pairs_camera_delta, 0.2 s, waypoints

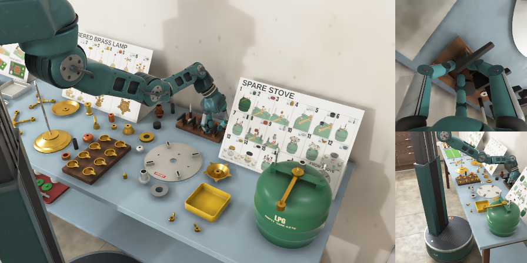R 60 -15 1498, 0 80 60, -97 -14 19, 27, tips 0 -21 153, 19 11 152, -19 11 152. Base. Camera 928, 0 -80 -61

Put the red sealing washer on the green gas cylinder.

position x=+0 y=+2 z=+1 rotation rx=+0.0 ry=+0.2 rz=+0.3 grip=-9 thumb thumb_x=+0 thumb_y=+5 thumb_z=+0 index index_x=-4 index_y=-2 index_z=+0 middle middle_x=+4 middle_y=-2 middle_z=+0 | base forward=+1 left=+0 turn_left=+0.0
